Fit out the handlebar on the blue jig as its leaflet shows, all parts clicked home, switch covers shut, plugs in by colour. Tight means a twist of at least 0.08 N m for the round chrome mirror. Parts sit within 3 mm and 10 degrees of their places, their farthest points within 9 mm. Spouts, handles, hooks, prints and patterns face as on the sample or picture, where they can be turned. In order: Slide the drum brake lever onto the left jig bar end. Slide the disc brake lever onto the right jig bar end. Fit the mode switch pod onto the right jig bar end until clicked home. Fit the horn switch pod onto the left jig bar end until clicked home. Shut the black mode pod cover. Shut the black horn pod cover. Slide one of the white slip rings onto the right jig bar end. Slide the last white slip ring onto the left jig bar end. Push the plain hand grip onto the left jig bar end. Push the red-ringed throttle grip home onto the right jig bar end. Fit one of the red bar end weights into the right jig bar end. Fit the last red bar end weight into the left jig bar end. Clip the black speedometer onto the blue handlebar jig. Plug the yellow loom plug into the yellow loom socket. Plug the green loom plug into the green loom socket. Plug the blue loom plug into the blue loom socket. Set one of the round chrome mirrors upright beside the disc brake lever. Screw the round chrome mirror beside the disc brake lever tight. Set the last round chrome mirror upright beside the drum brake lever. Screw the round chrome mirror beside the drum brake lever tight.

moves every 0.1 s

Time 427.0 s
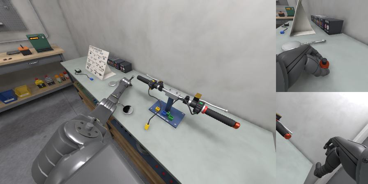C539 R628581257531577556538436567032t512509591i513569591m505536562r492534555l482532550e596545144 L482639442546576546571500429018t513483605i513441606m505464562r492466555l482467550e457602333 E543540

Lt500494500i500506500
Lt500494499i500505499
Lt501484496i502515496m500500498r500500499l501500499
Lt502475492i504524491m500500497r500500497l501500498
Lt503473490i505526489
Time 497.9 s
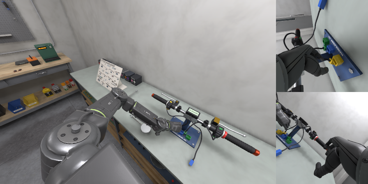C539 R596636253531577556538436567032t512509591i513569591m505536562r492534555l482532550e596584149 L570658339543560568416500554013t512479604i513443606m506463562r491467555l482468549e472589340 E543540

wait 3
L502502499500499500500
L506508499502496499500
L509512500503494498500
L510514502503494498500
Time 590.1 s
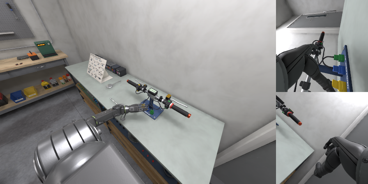C539 R596637253531577556538436567032t512509591i513569591m505536562r492534555l482532550e596584149 L509655376568548555427554542081t513531589i518390590m504390591r490392590l473397573e425612309 E543540

L494500498500497500500t500495504i500507505m500506505r500505504l504505505
L485500495498492500500t500490508i500512509m500512509r500511509l502505505
L474501492497486500500t500489508i500512509m500512509r500511509l501505505
L466501489496481500500t500491506i500505504m500505504r500505503l500504504
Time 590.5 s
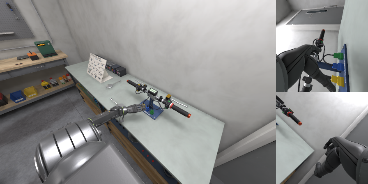C539 R596637253531577556538436567032t512509591i513569591m505536562r492534555l482532550e596584149 L504655375562550561423555533081t513521597i518401599m504401600r490401598l477404580e422612305 E543540

L462501489496478500500i500504503m500504503r500503502
L461501490495477501500t500497502i500506502m500503501
L461501492494478502500t500506496i500502501m500502501r500501501
L462502493493478502500t500502499
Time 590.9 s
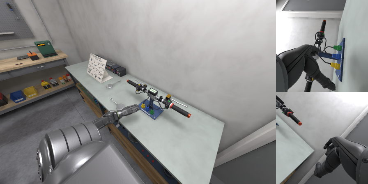C539 R597637253531577556538436567032t512509591i513569591m505536562r492534555l482532550e596584150 L490656373544555571417555509081t513520598i518405600m504403601r490403599l476406581e414613291 E543540

L464502495492478502500t500494503i500501501m500502501
L465502498491478503500t501477507i499511503m500507501
L467501501490479504500t501500500i500499500m500499500
L469501504488480504500t500498500i500501500m500501500
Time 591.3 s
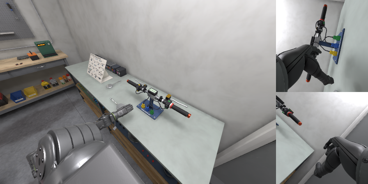C539 R597637253531577556538436567032t512509591i513569591m505536562r492534555l482532550e596584150 L478657372524564573416551482081t513510602i518408602m504406602r490403599l476406581e410612281 E543540

L472500507487482504500t500510497i500494498m500496500
L475501511485483504500m500498500
L477501515484484505500t500505498
L480501519483485505500
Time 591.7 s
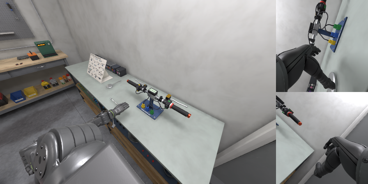C539 R597637253531577556538436567032t512509591i513569591m505536562r492534555l482532550e596584150 L469657376506577564420542457081t513517600i518404601m504404602r490403599l476406581e406606283 E543540

L483501522481486505500
L485501525480488504500
L488501528479490504500
L490501531479492504500
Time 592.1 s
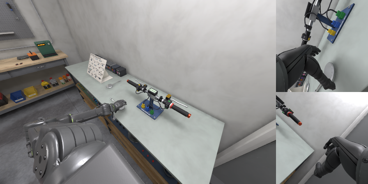C539 R597637253532577556538436567032t512509591i513569591m505536562r492534555l482532550e596584150 L464659384495590544425526439081t513517599i518404601m504403602r490403599l476406581e404594299 E543540

L494501531479494504500
L496500529481496503500
L496499526483496502500
L492497525486496502500
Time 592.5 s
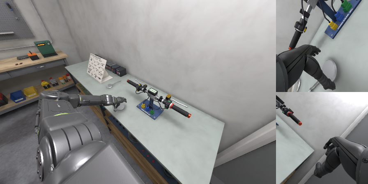C539 R596637253532577555538436567032t512509591i513569591m505536562r492534555l482532550e596584149 L463660393490597523427509432081t513517599i518404601m504403602r490403599l476406581e410576320 E543540

L489496524487496503500
L492497517490497502500
L498498508
L501499502497500499500
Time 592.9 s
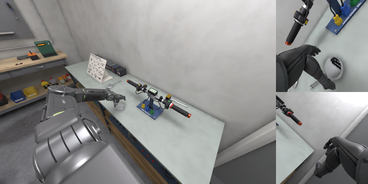C539 R596637253532577556538436567032t512509591i513569591m505536562r492534555l482532550e596584149 L461659398487598512430500429081t513517599i518404601m504403602r490403599l476406581e415574326 E543540

hold
hold
hold
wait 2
L500501499
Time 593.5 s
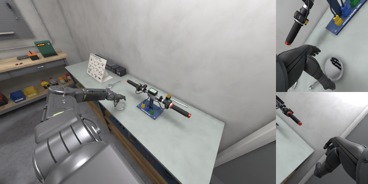C539 R596637253531577556538436567032t512509591i513569591m505536562r492534555l482532550e596584149 L461660399488599512429500429081t513517599i518404601m504403602r490403599l476406581e416574326 E543540

L499510500
L498520501
L498527501
L498528501
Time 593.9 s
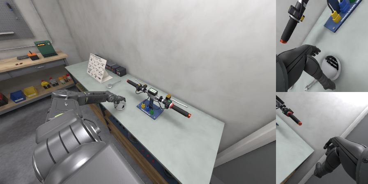C539 R596637253531577556538436567032t512509591i513569591m505536562r492534555l482532550e596584149 L461666399488599511429500429081t513517599i518404601m504403602r490403599l476406581e417580326 E543540

L498526501
L497523501
L498515501
L499507500
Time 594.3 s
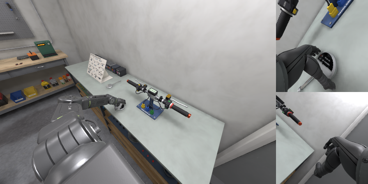C539 R596637253531577556538436567032t512509591i513569591m505536562r492534555l482532550e596584149 L460673400488599512429500429081t513517599i518404601m504403602r490403599l476406581e420587325 E543540

hold
Lt500497502i500503502m500504502r500504502l500507505
Lt500495503i500505503m500506503r500506503l500509506
Li500506504m500506503
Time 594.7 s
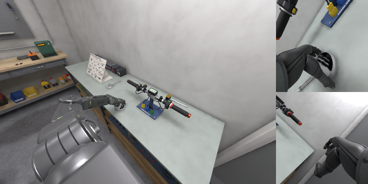C539 R596637253531577556538436567032t512509591i513569591m505536562r492534555l482532550e596584149 L460674400488599512429500429081t513514601i517407603m504408604r490407601l476413586e420588325 E543540

Lt500494503i500507503m500506502r500505502
Lt500494502i500506502m500505500r500505501
Li500505501m500505500
Lt500499500i501500500m500505500r500505500
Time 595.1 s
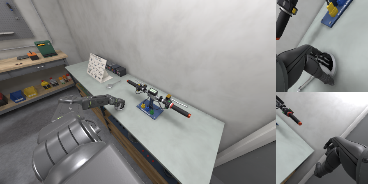C539 R596637253531577556538436567032t512509591i513569591m505536562r492534555l482532550e596584149 L460674400488599512429500429081t513510603i517415606m504414605r490413602l476415587e420588325 E543540

Lt500502499m500506500r500505500
Lt500501500i500498499m500505500r500505500
Lm500505500r500505500l500497498
Lt500480504i499504501m500502500
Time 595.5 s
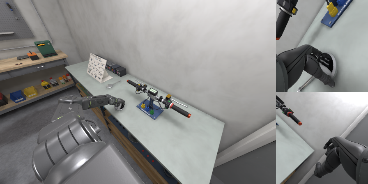C539 R596637253531577556538436567032t512509591i513569591m505536562r492534555l482532550e596584149 L460674400488599512429500429081t513513602i518416606m504419605r490419602l476413586e420588325 E543540

Lt501466503i500509502m500504500
Lt501456500i500515502m500508500
Lt501460500i500517503m500511500l500499499
Lt501463500i499519503m500513500
hold
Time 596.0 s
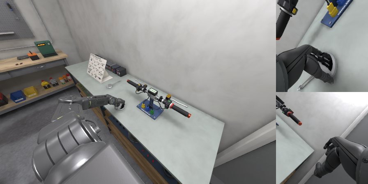C539 R597637253531577556538436567032t512509591i513569591m505536562r492534555l482532550e596584150 L460673400488599512430500429078t512507604i518415606m503417605r490421602l476411585e420588325 E543540

hold
L500491499
L500482499
L500475500
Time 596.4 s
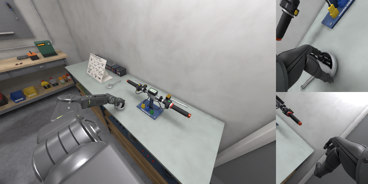C540 R597637253531577555538436567032t512509591i513569591m505536562r492534555l482532550e596584149 L460671400488599512429500429078t512506604i518415606m503416605r490421602l476411584e419586325 E543540

L500474499
L500480499
hold
hold
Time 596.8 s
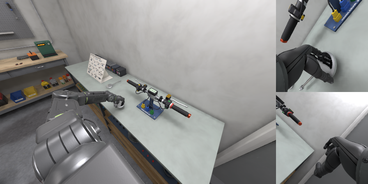C539 R596637253532577556538436567032t512509591i513569591m505536562r492534555l482532550e596584149 L460665400488599512429500429078t512506604i518415606m503416605r490421602l476411584e417580326 E543540

hold
hold
L500481499
L503464500501498499500
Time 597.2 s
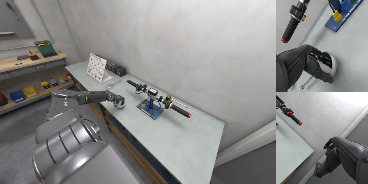C540 R596637253532577555538436567032t512509591i513569591m505536562r492534555l482532550e596584149 L460662400488599512430500429078t513506604i518415606m503416605r490421602l476411584e417579326 E543540

L514452504503494495500
L525453507506490490500
L533458510508487487500
L535462512509486485500
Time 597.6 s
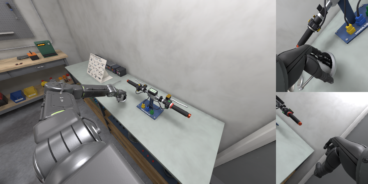C539 R596637253532577556538436567032t512509591i513569591m505536562r492534555l482532550e596584149 L468648403496598517439511422078t513506604i518415606m503416605r490421602l476411584e415570327 E543540

L534463513509485484500
L530459513510485483500
L526455513511485483500e497510495
L523451512511485483500t502465500i500520503m500514500
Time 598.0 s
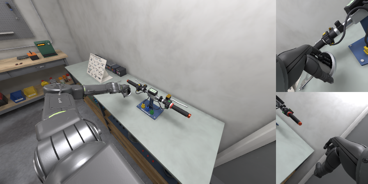C540 R596637253532577556538436567032t512509591i513569591m505536562r492534555l482532550e596584149 L479634408511595528457530415078t513506604i518415606m503416605r490421602l476411584e415571326 E543540

L520449511511486483500
L518448511511486482500
L516450510511487482500
L515451508511487482500
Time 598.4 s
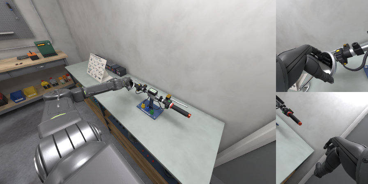C539 R596637253531577556538436567032t512509591i513569591m505536562r492534555l482532550e596584149 L486617412524588542479547414078t513506604i518415606m503416605r490421602l476411584e414577324 E543540

L513453506510488482500
L512454505510488481500
L512456503510489481500
L512458502510489481500e519533498
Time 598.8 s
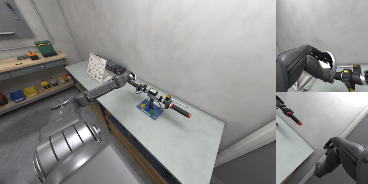C539 R596637253532577556538436567032t512509591i513569591m505536562r492534555l482532550e596584149 L490602415535576555502558419078t513506604i518415606m503417605r490421602l476411584e417588322 E543540

L512460500510489481500e522532499
L512463499510489480500t500465500e525532499
L512466497509490480500
L513468495509490480500
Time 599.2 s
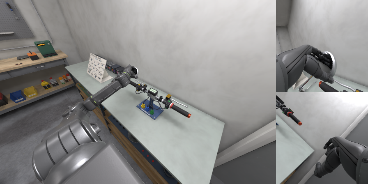C539 R596637253532577555538436567032t512509591i513569591m505536562r492534555l482532550e596584149 L495589415543561567526563427078t513506604i518415606m503416605r490421602l476411584e425599322 E543540

L514472492508490479500
L516475490507490479500
L519479488506491478500
L522482486504491478500e545526497
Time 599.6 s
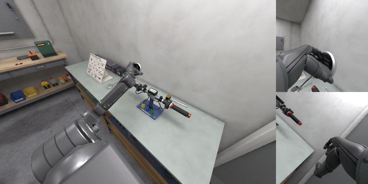C539 R596637253532577555538436567032t512509591i513569591m505536562r492534555l482532550e596584149 L500581413548544576549559435078t512506604i518415606m503416605r490421602l476411584e437609321 E543540

L526487483503492478500e547524495
L530490481501493478500e550522494
L535494477499494477500e553521491
L540497474497496477500e555518490
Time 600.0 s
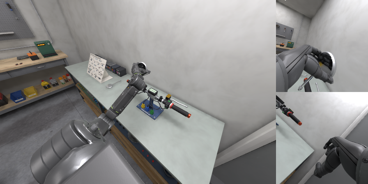C539 R596637253532577555538436567032t512509591i513569591m505536562r492534555l482532550e596584149 L510578406551531580567543440078t512506604i518415606m503416605r490421602l476411584e453617318 E543540

L546496470495498477500e556514489
L550493467493500478500t502466500i499520503e564512484
L552485465492503480500e568507482
L551479464491505482500
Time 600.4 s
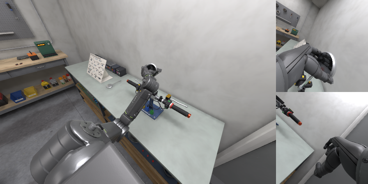C539 R596637253532577555538436567032t512509591i513569591m505536562r492534555l482532550e596584149 L527575396558525578575520437078t512506604i518415606m503417605r490421602l476411584e474622313 E543540

L550475463491507484500
L547476464492508486500
L540491469493508488500e533496488
L531508475495507491500
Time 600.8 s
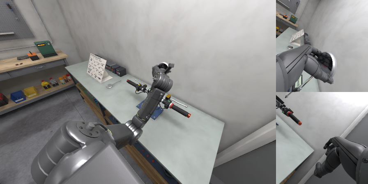C539 R596637253531577556538436567032t512509591i513569591m505536562r492534555l482532550e595584149 L543569384568522570572502430078t512506604i518415606m503417605r490421602l476411584e491620309 E543540

L518524485497504494500
L508530492
L501524497499501499500
hold
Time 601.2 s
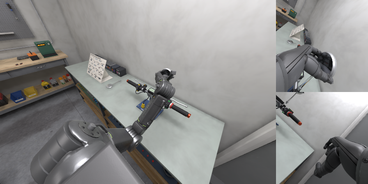C539 R596637253531577556538436567032t512509591i513569591m505536562r492534555l482532550e596584149 L547577381570520568570498428078t512506604i518415606m503417605r490421602l476411584e491623303 E543540

hold
hold
hold
Lt503467500m501514500
hold
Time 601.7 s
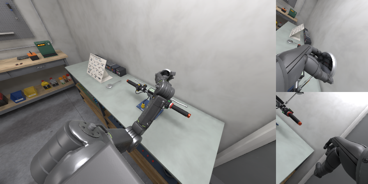C539 R596637253531577556538436567032t512509591i513569591m505536562r492534555l482532550e596584149 L546578381571521568569498428078t512507604i518416606m503417605r490421602l476411584e490624303 E543540

L498499500
L497499501
hold
hold
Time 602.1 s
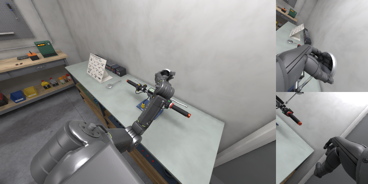C539 R596637253531577556538436567032t512509591i513569591m505536562r492534555l482532550e596584149 L546578381571521568569498428078t513507604i518416606m503417605r490421602l476411584e490624303 E543540

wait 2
L498500499501499499500
L498501500503498498500
L498503500504498498500
L498505500
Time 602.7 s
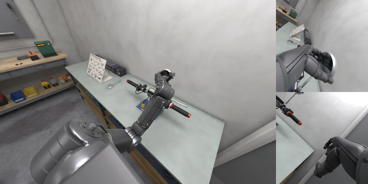C539 R596637253531577556538436567032t512509591i513569591m505536562r492534555l482532550e596584149 L546579381570518569571499429078t513507604i518416606m503417605r490421602l476411584e490624302 E543540

L498506500
L498506500
L498506500
L498506499
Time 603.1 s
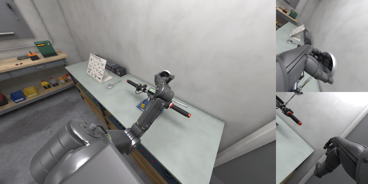C539 R596637253531577556538436567032t512509591i513569591m505536562r492534555l482532550e596584149 L546581381570517570571499429078t513507604i518416606m503417605r490421602l476411584e488625301 E543540

L498506499
L499504499
hold
L499501500
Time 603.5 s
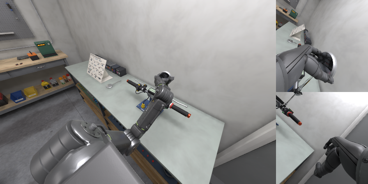C539 R596637253531577556538436567032t512509591i513569591m505536562r492534555l482532550e596584149 L546582381570517570571499429078t513507604i518416606m504417605r490421602l476411584e488626300 E543540

hold
hold
L498500501500505500500e489500506
L498500501500510500500e477500513
L497500502500516500500t501467501i498521503
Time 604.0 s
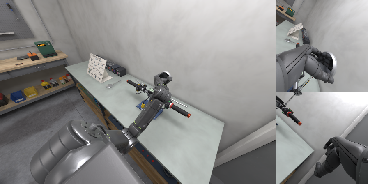C539 R596637253531577556538436567032t512509591i513569591m505536562r492534555l482532550e596584150 L546583382574517565566500425078t514507604i518415606m504417605r490421602l476411584e485626302 E543540

L497500503499519500500
L497500503499521500500
L497500503500522500500e462496519
L498501503500522500500
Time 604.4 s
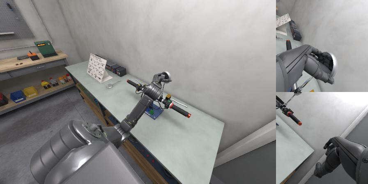C539 R596637253531577556538436567032t512509591i513569591m505536562r492534555l482532550e596584150 L546583382587517546546499411078t514508604i518416606m504418605r490421602l476411584e474626307 E543540

L498500503500521500500
L499500502499517500500
L499500501499514500500
hold
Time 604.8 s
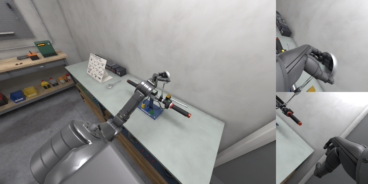C539 R596637253531577556538436567032t512509591i513569591m505536562r492534555l482532550e596584149 L546582382595517528528499404078t514508604i518416606m504418606r490421602l476411584e464623313 E543540

Lt500466501i499519502m500512500
hold
hold
L500500499
hold
L499499499
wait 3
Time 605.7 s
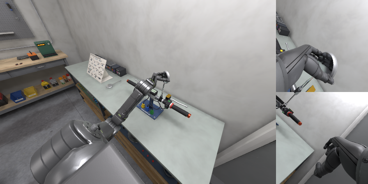C539 R596637253531577556538436567032t512509591i513569591m505536562r492534555l482532550e596584149 L546582382595517526526499404078t513508604i518417606m504418606r490421602l476411584e461622314 E543540

L499499499
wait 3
Lt500476502i499513502m500508500
L500500499t500493501i500504501m500502500
L500501499t500501500i500499500m500499500r500499500l500499500
Lt500501500i500498500m500498500r500498500l500498499
Lt500501500i500498499m500498500r500497500l500498498
Lt500501500i500498499m500498500r500497500l500498498
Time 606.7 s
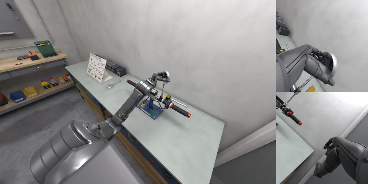C539 R596637253531577556538436567032t512509591i513569591m505536562r492534555l482532550e596584149 L546583382595517526526499404081t513511603i519415605m504416606r490419602l476409584e462622314 E543540

Lt500505498i499493496m500492498r500492500l500494495
Lt500509495i499488493m500487495r500484495l500491493
Lt501512493i499477485m500485493r500482492l499490491
Lt497513491m500482489r500480488l499492492
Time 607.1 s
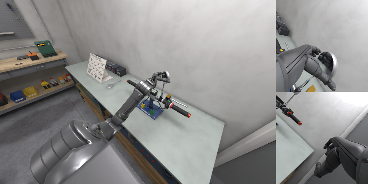C539 R596637253531577556538436567032t512509591i513569591m505536562r492534555l482532550e596584149 L546583382595517526526499404081t514520599i518403599m504404601r490404598l476400576e461622314 E543540

Lt497511491i500487490m500486490r500487491
Lr500491493l499497496
Lt501504496
hold
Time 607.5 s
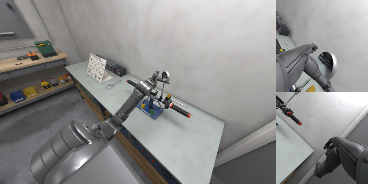C539 R596637253531577556538436567032t512509591i513569591m505536562r492534555l482532550e596584149 L546583382595517526526499404081t511531590i518390590m504390592r490389588l475396572e462622314 E543540

Lt502501499
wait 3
L497499498
L489497497501501501500
L482494496503501503500
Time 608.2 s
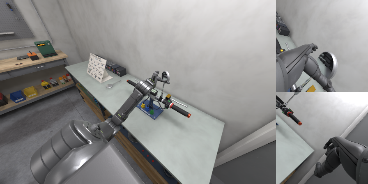C539 R596637253531577556538436567032t512509591i513569591m505536562r492534555l482532550e596584149 L545582382595518526526499403081t513531589i518390590m504390591r489389588l475396572e461622314 E543540

L483493498506503508500
L489492500510505513500
L497493503512506516500
L501493505514506518500
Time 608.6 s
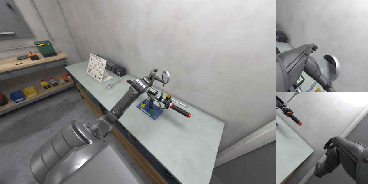C539 R596637253531577556538436567032t512509591i513569591m505536562r492534555l482532550e596584149 L541581382593527523521511403081t513531589i518390589m504390591r490389588l475396571e454618318 E543540

L503492505514506519500
L504492505514507519500e484473523
L503492504514507519500e486472522
L503493504514506519500e487473520
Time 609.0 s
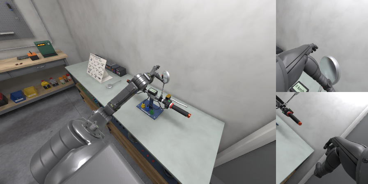C539 R596637253531577556538436567032t512509591i513569591m505536562r492534555l482532550e596584149 L542579384588543522509531405081t513531589i518390589m504390591r490389588l474396571e449610325 E543540

L503493504514506519500
L504492504514506518500
L504492505514507518500
L504493504513507519500
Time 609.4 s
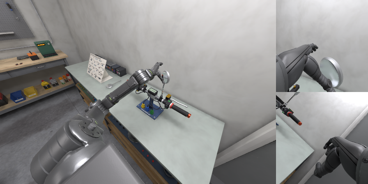C539 R596637253531577556538436567032t512509591i513569591m505536562r492534555l482532550e596584149 L544577385579557525494547412081t513531589i518390589m504390591r490389588l474396571e446601331 E543540

L503493504514507519500
L503493504514506519500
L504493504514506518500
L504493504514506518500
